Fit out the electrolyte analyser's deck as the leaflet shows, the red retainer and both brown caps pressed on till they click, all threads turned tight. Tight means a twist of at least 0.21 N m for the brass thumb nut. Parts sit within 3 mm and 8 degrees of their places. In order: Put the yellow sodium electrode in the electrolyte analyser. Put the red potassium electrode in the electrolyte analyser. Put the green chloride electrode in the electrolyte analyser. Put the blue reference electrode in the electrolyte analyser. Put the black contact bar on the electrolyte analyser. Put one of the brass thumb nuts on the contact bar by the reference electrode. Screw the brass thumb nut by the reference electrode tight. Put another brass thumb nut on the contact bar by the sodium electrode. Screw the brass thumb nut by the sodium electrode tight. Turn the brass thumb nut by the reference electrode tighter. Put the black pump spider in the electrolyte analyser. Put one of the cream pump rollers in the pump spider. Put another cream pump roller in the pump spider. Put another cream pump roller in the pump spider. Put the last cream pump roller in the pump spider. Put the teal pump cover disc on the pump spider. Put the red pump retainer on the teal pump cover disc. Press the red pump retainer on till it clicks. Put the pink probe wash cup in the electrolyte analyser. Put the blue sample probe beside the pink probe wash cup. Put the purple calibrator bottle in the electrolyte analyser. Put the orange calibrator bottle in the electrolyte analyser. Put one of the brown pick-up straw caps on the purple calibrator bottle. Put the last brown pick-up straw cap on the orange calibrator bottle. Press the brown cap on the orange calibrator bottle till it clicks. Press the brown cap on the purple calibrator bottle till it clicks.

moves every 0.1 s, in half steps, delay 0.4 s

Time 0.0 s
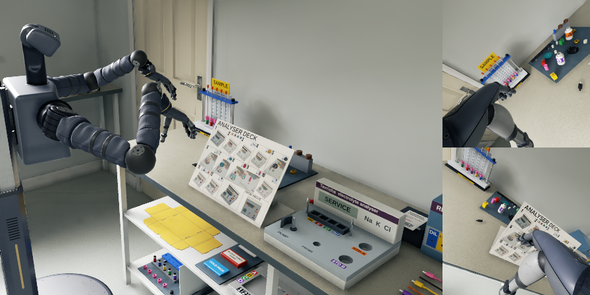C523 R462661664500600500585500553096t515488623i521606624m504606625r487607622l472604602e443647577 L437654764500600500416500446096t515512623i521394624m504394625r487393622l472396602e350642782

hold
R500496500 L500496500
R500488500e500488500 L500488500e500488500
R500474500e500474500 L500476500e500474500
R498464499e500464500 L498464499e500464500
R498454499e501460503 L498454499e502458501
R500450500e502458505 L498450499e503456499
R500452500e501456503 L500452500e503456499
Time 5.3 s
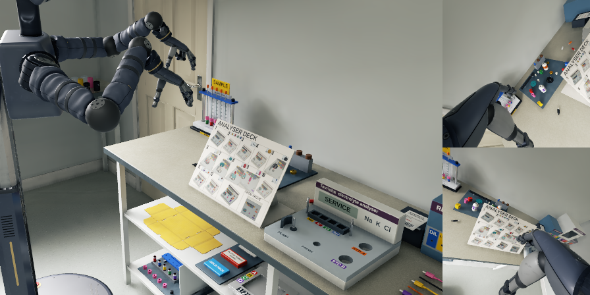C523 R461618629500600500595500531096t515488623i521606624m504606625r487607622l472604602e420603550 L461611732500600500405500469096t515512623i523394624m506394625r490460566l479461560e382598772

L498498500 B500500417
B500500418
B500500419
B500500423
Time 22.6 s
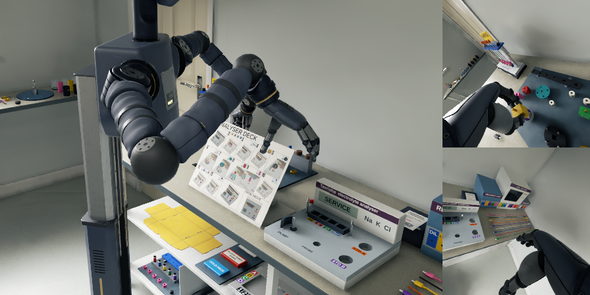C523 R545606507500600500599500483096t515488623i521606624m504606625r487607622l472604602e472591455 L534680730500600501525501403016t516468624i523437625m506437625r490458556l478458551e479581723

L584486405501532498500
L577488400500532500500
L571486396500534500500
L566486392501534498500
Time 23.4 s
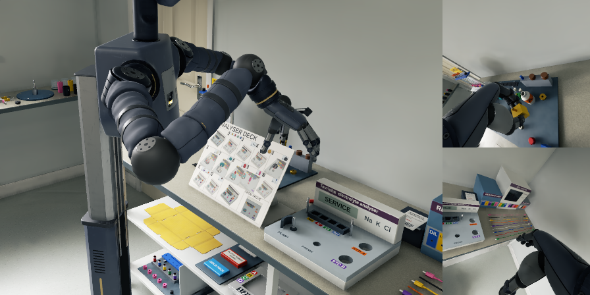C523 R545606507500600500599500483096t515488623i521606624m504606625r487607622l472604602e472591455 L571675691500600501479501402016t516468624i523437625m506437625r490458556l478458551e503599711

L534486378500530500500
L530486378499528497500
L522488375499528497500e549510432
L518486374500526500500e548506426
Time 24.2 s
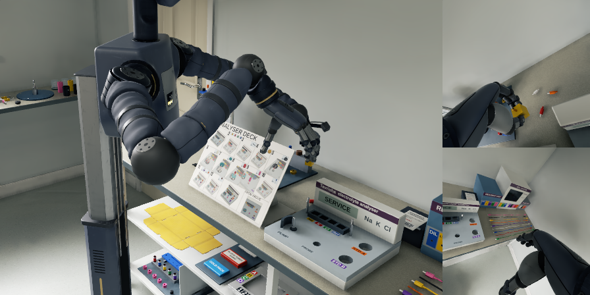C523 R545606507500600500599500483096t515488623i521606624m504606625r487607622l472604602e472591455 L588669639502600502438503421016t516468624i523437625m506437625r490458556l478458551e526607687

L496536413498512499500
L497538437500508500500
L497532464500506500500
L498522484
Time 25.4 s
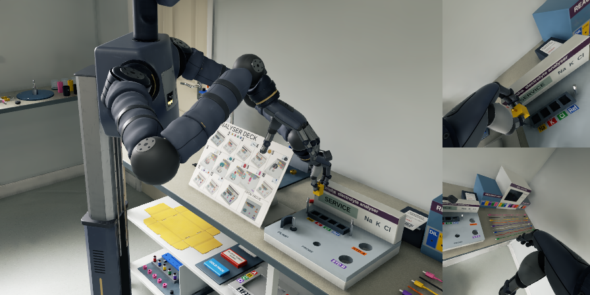C523 R545606507500600500599500483096t515488623i521606624m504606625r487607622l472604602e472591455 L589677601502600502423502436016t516468624i523437625m506437625r490458556l478458551e535615657

L499558502t500479493r500499499e490524486
L500548500
L500532500
L500520500
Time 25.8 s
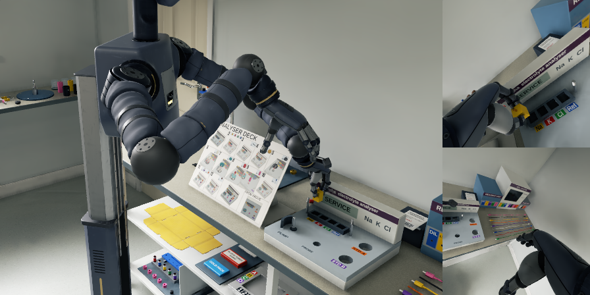C523 R545606506500600500599500483096t515488623i521606624m504606625r487607622l472604602e472591455 L589685601502600502423502436016t516468624i523437625m506437625r490458556l478458551e535617655

hold
hold
hold
hold
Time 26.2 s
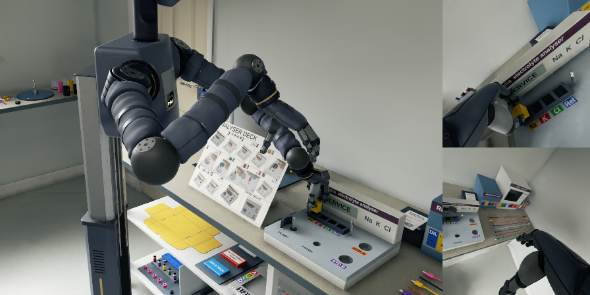C523 R545606506500600500599500483096t515488623i521606624m504606625r487607622l472604602e472591455 L589694601502600502423502436016t515469624i523437625m506437625r490457556l478458551e533621652

hold
L501502503500498500500
L502504504498496499500
L501508503
L500510500
L500512500
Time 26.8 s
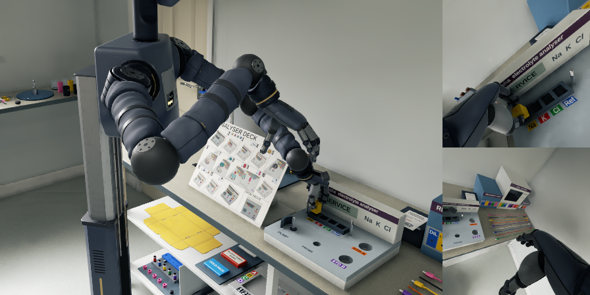C523 R545606506500600500599500483096t515488623i521606624m504606625r487607622l472604602e472591455 L589695601502600502423502436016t515469624i523437625m506437625r490457556l478458551e533622652

L500510500
L500510500
L500512500t502479493
L499512502
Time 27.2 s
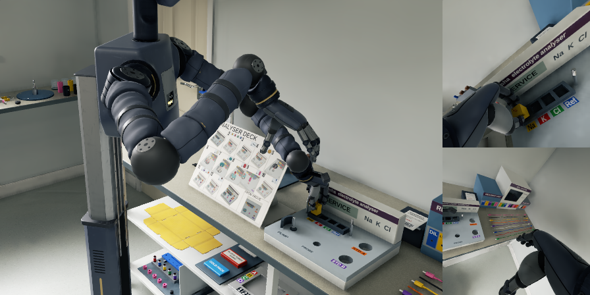C523 R545606506500600500599500483096t515488623i521606624m504606625r487607622l472604602e472591455 L590697601502600501424502435016t515469624i523437625m506437625r490457556l478458551e532622652

L499510502
L500506500
L500502500
hold
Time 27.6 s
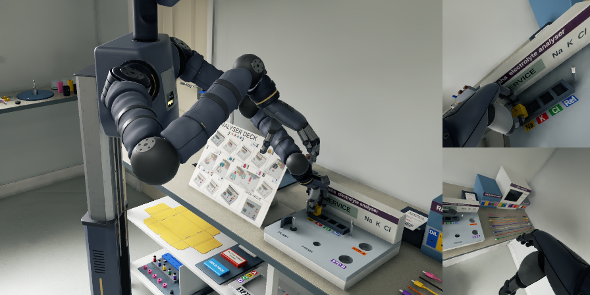C523 R545606506500600500599500483096t515488623i521606624m504606625r487607622l472604602e472591455 L590699601502600501424502435016t515469624i523437625m506437625r490457556l478458551e532623651

hold
Lt501487496i499506498m500507497
L500498500t500498500i500501500m500501500
Lt500501500i500499500m500499500
L500496500t500502500i500497500m500498500
L500484500t500503500i500496500m500496500
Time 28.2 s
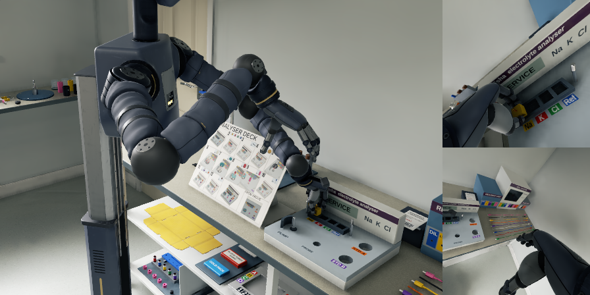C523 R545606506500600500599500483096t515488623i521606624m504606625r487607622l472604602e472591455 L590700601502600501424502435017t515469624i523437625m506437625r490457556l478458551e531624650

L500470500t500506500i500494500m500494500r500501501l500501501
L499448502t500512500i500488500m500488500r500501502e512476518
L498428506i500491500r500500505l501502505e516466526
L500408524499498502500r500501504l501501504e516458544
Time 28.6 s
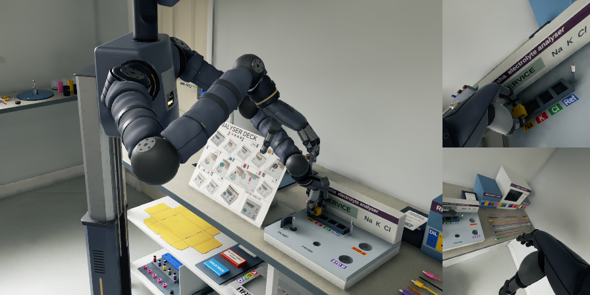C523 R545606506500600500599500483096t515488623i521606624m504606625r487607622l472604602e472591455 L590700601502600501424502435021t515471625i523435625m506435626r490457556l478458551e531624650

L497400551501496503500r500501507l501501506e510456564
L493414585500492500500e497460587
L490442611500490500500r500501504l500501504e482466599
L485474625499488502500r500500502e468476601
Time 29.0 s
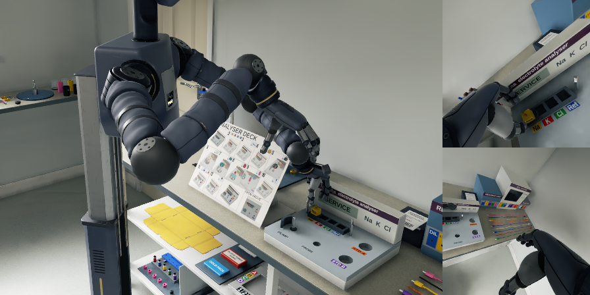C523 R545606506500600500599500483096t515488623i521606624m504606625r487607622l472604602e472591455 L589687602502600501424502435044t515482625i523424625m506424626r490458559l478460554e533619654

L482498630499486502500r500500501e457484596
L479514631501484503500e451486590
L477518630502484501500e449482582
L471520628500482500500
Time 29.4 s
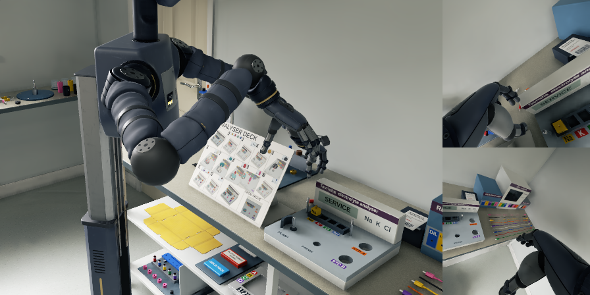C523 R545606506500600500599500483096t515488623i521606624m504606625r487607622l472604602e472592455 L588671621502600501428502430046t515484625i523423625m506423626r490460565l478461559e533611671

L468520626500482500500
L465522626500482500500
L464522625500482500500
L459522625500480500500
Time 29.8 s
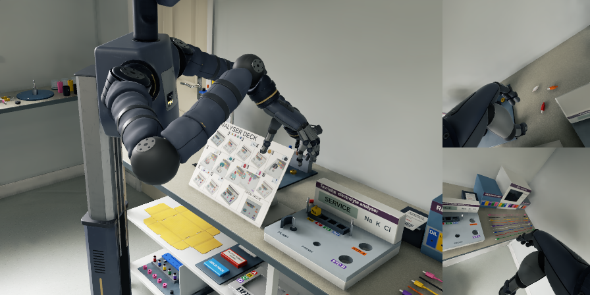C523 R545606506500600500599500483096t515488623i521606624m504606625r487607622l472604602e472591455 L583674649501600501437502423046t515484625i523423625m506423626r490460566l478461560e523607691

L456522622500480500500e443466548
L453520623500480500500
L450520621500480500500
L445522620500482500500
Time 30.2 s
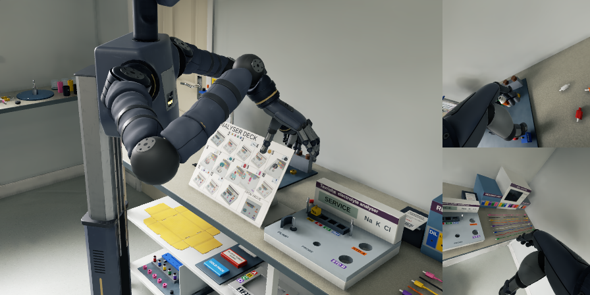C523 R545606507500600500599500483096t515488623i521606624m504606625r487607622l472604602e472591455 L576679676501600501448501415046t515484625i523423625m506423626r490460566l478461560e509603706

L442522618500482500500
L439520615499482502500
L435520613499482502500
L434520612500482500500
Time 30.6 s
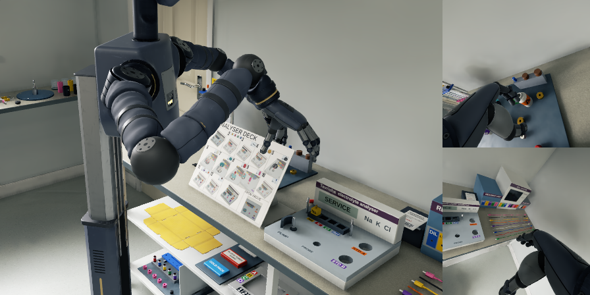C523 R545606506500600500599500483096t515488623i521606624m504606625r487607622l472604602e472591455 L567683699501600501459501409046t515484625i523423625m506423626r490460566l478461560e497596715

L430522610500484500500
L427522608502484501500
L425522607502484501500
L427524600500486500500
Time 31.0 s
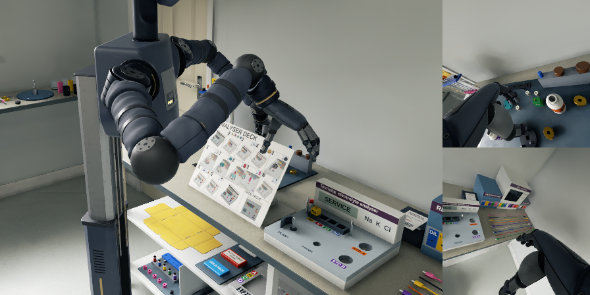C523 R545606507500600500599500483096t515488623i521606624m504606625r487607622l472604602e472591455 L552688727500600500473500404046t515484625i523423625m506423626r490460566l478461560e487589721

L431526591500490500500
L443532570500492500500
L459536550500494500500
L478532526
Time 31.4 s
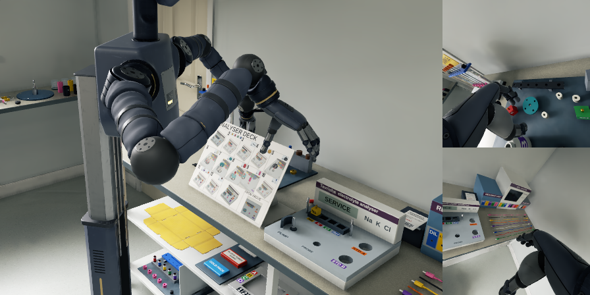C523 R545606506500600500599500483096t515488623i521606624m504606625r487607622l472604602e472591455 L537693750500600500485500401046t515484625i523423625m506423626r490460566l478461560e480584723

L489524512
L498512503
L498504499
hold
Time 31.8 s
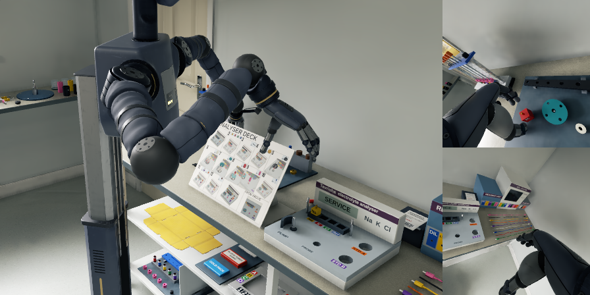C523 R545606507500600500599500483096t515488623i521606624m504606625r487607622l472604602e472591455 L526700763500600499490499401046t515484625i523423625m506423626r490460566l478461560e480585723

hold
L500512500t500495500i500504500m500505500
L502526501i500505500
L502534501502500501500t500494500i500505500m500505500
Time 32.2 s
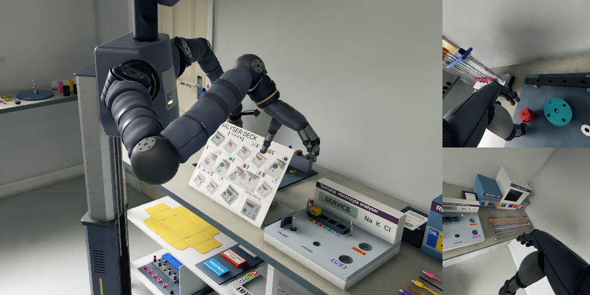C523 R545606506500600500599500483096t515488623i521606624m504606625r487607622l472604602e472591455 L525702764500600500490500401046t515484625i523423625m506423626r490460566l478461560e481588722

L500534500t500495500i500505500m500506500
L498526499t500495500i500505500m500506500
L498518499t500495500i500505500m500506500
L500508500t500495500i500505500m500506500
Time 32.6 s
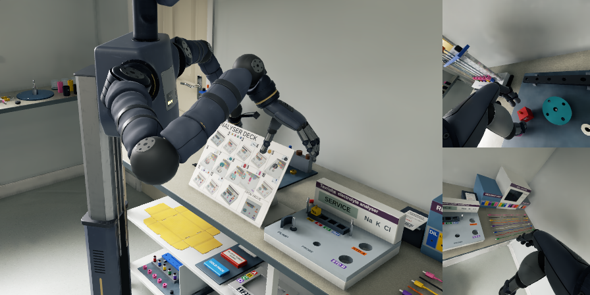C523 R545606506500600500599500483096t515488623i521606624m504606625r487607622l472604602e472591455 L525706764500600500490500401038t515480625i523427625m506427626r490460566l478461560e482590722

Lt500495500i500505500m500506500
Lt500495500i500505500m500506500
Lt500499500i500505500m500501500
Lt500497499i500501500m500502499
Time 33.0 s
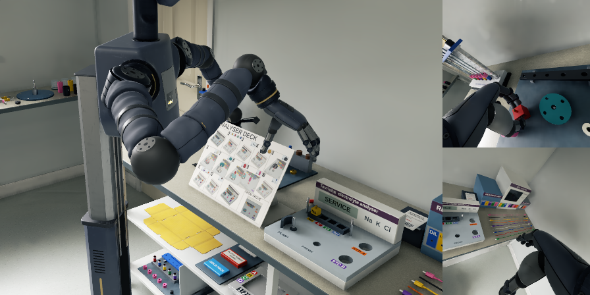C523 R545606507500600500599500483096t515488623i521606624m504606625r487607622l472604602e472591455 L525711764500600500490500401025t515474625i523433625m506434626r490460566l478461560e484595720

Lt501489497i500503499m500505498r500500499l501500499
Lt502480494i499507497m500509496r500500497l501500497
Lt502476492i498510496m499511495
Lt502478493r500500497l501500497
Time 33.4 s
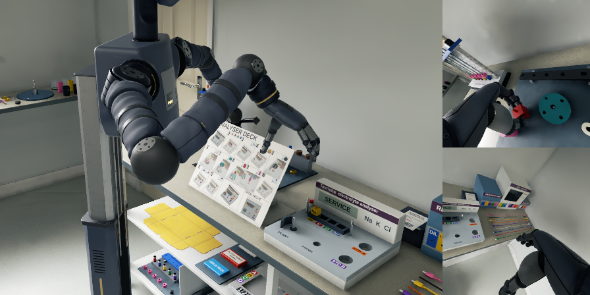C523 R545606506500600500599500483096t515488623i521606624m504606625r487607622l472604602e472591455 L525711764500600501490501401019t515472625i524437626m506438626r490460566l478461560e484596720

Li499510497m499512495r500500497l501499497
L500498500
L500486500r500500497l500500498
L502472497t502478492l500500498
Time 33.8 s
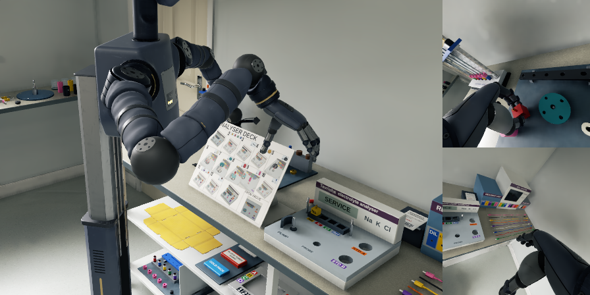C523 R545606507500600500599500483096t515488623i521606624m504606625r487607622l472604602e472591455 L525711764500600501490500401017t515470624i523438625m506438625r490460563l479461557e484596720

L514458483500502500500r500499497l500500498
L528448466500504500500
L548448440500506500500
L564454420500510500500r500499498l500499499
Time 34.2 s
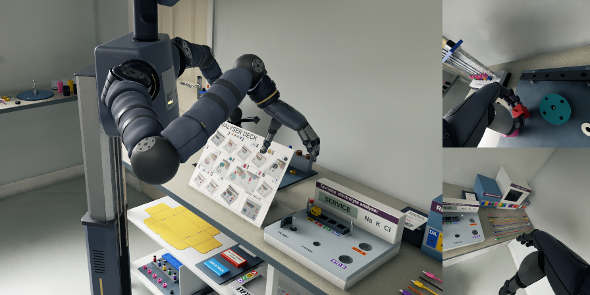C523 R545606507500600500599500483096t515488623i521606624m504606625r487607622l472604602e472591455 L525709764500600501490501401017t515470625i524438625m506438625r490460560l479461554e484595721

L574462405500512500500
L575470401500512500500
L572474397500514500500r499499499l500499499
L571474396500516500500e531516490
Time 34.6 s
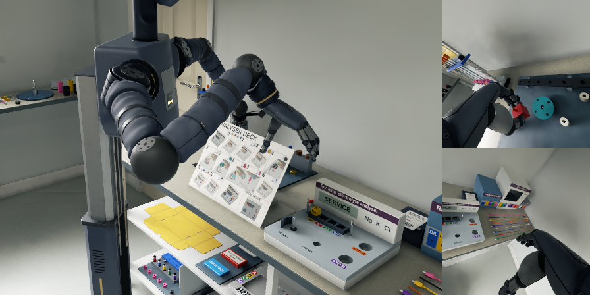C523 R545606507500600500599500483096t515488623i521606624m504606625r487607622l472604602e472591455 L531700757500600501487501401016t515469624i524438625m506438626r490459558l479460552e481587722

L567474393498516499500
L566472392500516500500
L562474390500516500500
L561474389500518500500
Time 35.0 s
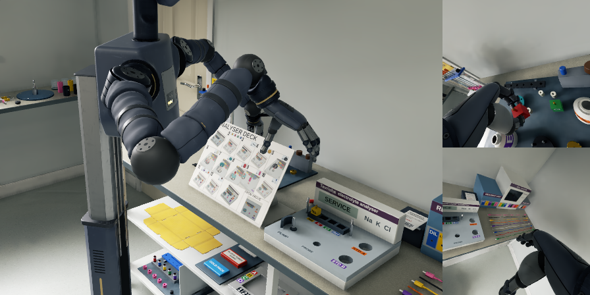C523 R545606507500600500599500483096t515488623i521606624m504606625r487607622l472604602e472591455 L548692734500600501477501403016t515469624i524438625m506438626r490458556l478459551e484589721

L556474388500518500500
L555472387500518500500
L553472386500518500500
L550474384500518500500e560522458
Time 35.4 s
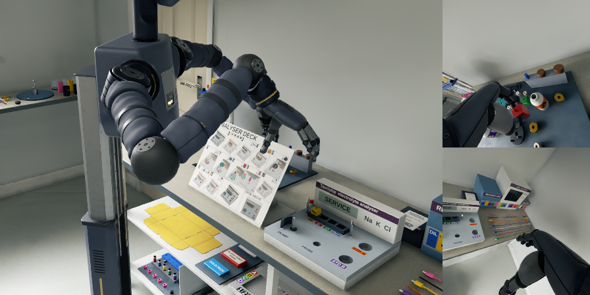C523 R545606506500600500599500483096t515488623i521606624m504606625r487607622l472604602e472591455 L562686710500600501465501406016t515469624i524438625m506438626r490458556l478459551e492593718

L547474384500518500500i498511496r500499500e560518454
L544472382500518500500e559520448
L539472382500518500500e558520443
L538472380500518500500e559518438
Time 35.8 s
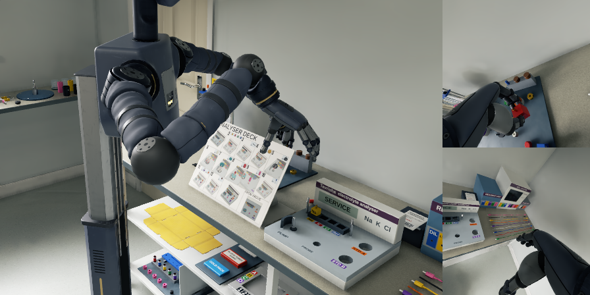C523 R545606507500600500599500483096t515488623i521606624m504606625r487607622l472604602e472591455 L574681686500600502453502412016t515469624i524438625m506438626r490458556l478459551e503600711

L536474379500518500500e558514433
L533474377500518500500e557512427
L530472378501516498500e553508422
L527476378499514497500e549508417
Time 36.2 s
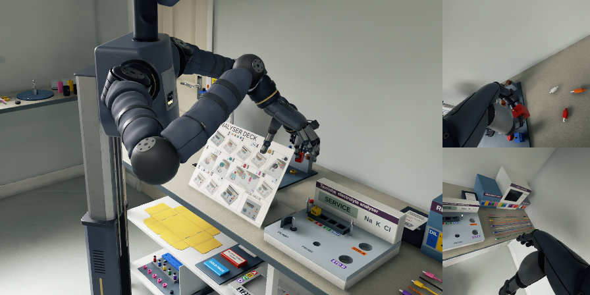C523 R545606507500600500599500483096t515488623i521606624m504606625r487607622l472604602e472591455 L583675661500600502442502419016t515470624i524438625m506438626r490457556l478459551e515604700

L524486376498514499500e546508410
L520502378500514500500e541510404
L517532386500514500500
L515562396500512500500
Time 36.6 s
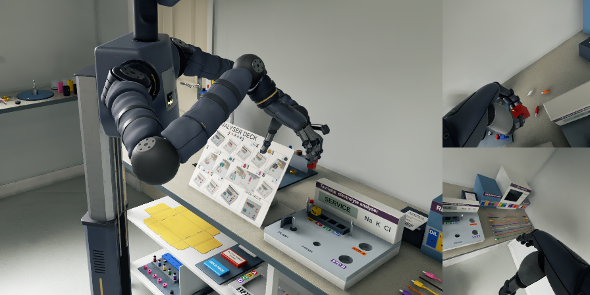C523 R545606506500600500599500483096t515488623i521606624m504606625r487607622l472604602e472591455 L589670638501600502433502426016t515470624i524438625m506438626r490457556l478459551e528607685

L510584410500508500500
L506588427498506499500
L504580452499504497500
L501568474
